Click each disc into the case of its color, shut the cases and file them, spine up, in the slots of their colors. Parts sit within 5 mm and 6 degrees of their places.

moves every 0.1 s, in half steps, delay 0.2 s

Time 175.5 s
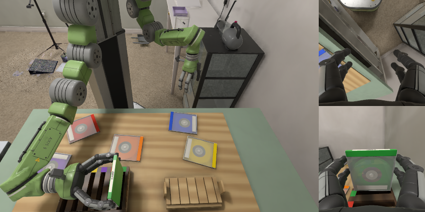C548 R472629288600499504504505400111t518435647i518562648m482562647r482435647e422610359 L547647420509599494561500579101t518559647i518442647m482441647r482559647e496607482

R502498504
hold
hold
hold
R502506502500500502500
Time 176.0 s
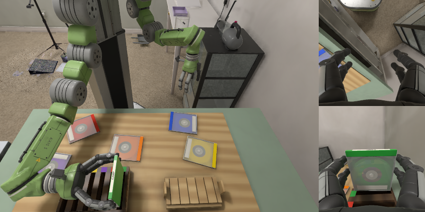C548 R472629289600499504504505400111t518435647i518562648m482562647r482435647e422611360 L547647420508599494561500579101t518559647i518442647m482441647r482559647e496607482

R502514500
R502516500500500502500
R500512500
R500508500
R500504498
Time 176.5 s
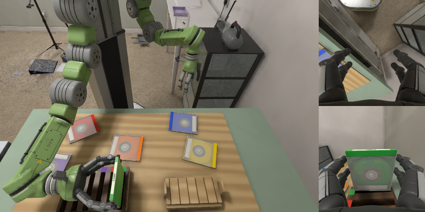C548 R472633288600501504504505400111t518435647i518562648m482562647r482435647e422611358 L547647420508599494561500579101t518559647i518442647m482441647r482559647e496607482

R500506502
R499512506496500502500
R499518508494500501500
R499524510492500499500
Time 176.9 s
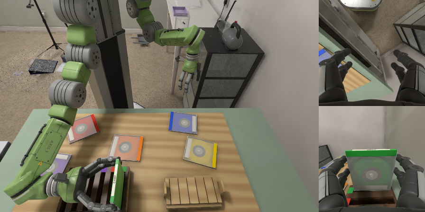C548 R472635288600501504504505400111t518435647i518562648m482562647r482435647e422611358 L547647420508599494561500579101t518559647i518442647m482441647r482559647e496607482

R499526510494500499500
R499522506
R500514502
R500508502
